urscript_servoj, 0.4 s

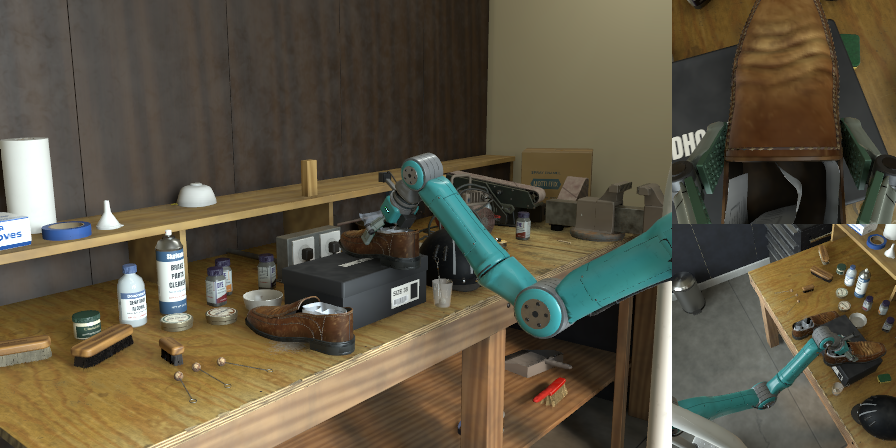R joints 43 48 88 -10 -96 -169, 864 -586 173, 34 -56 -75, -86 -51 0, 82. Camera 1028 1082 534, -3 -98 -19, -100 4 -2
servoj([0.7549, 0.8419, 1.5342, -0.1803, -1.6742, -2.9431])
rq_move(36)

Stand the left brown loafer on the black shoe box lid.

servoj([0.7533, 0.8416, 1.5374, -0.1816, -1.6743, -2.9424])
rq_move(62)
